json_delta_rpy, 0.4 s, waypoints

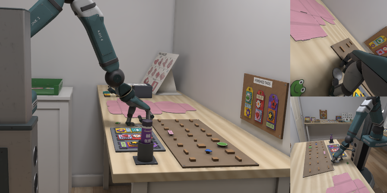R 176 -499 -10, 0 0 -100, 20 -98 0, 26, tips 16 18 106, 16 75 107, 6 44 74. Base. Camera -1108 -301 343, 97 -16 -17, -16 -99 4

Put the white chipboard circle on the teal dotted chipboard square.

{"arm": {"position": {"x": -0.2, "y": 0.7, "z": -0.7}, "grip": 0.18, "thumb": {"thumb_x": 1.0, "thumb_y": 4.9, "thumb_z": 0.0}, "index": {"index_x": 0.2, "index_y": -7.5, "index_z": 0.5}, "middle": {"middle_x": 0.0, "middle_y": 0.0, "middle_z": 0.6}}, "base": {"forward": 0.1, "left": 0.0, "turn_left": 0.0}}
